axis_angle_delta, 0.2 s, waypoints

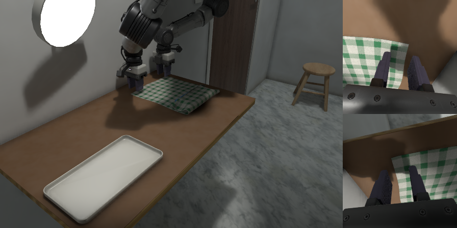R 250 -159 793, 0 0 -100, -86 51 0, 33. L 350 12 794, 0 0 -100, 86 -51 0, 33. Base. Camera 66 1076 1308, 10 -85 -52, -99 -12 0

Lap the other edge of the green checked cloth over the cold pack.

right position: 0.0 0.0 -1.9; rotation: 0.96 -0.28 -0.09 0.1
left position: 0.0 -0.1 -2.0; rotation: -0.05 -1.00 0.05 0.1
base: 0.0 0.0 0.0
